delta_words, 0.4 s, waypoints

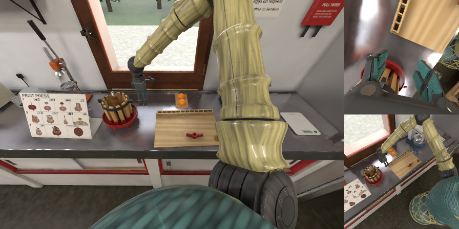R -186 532 668, 0 100 1, 13 1 -99, 74. Base. Head -40 45. Camera 752, 0 71 71, 100 0 0

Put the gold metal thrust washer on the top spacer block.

R right 155 down 42 near 27 tipaway 0 B500500500 E500500
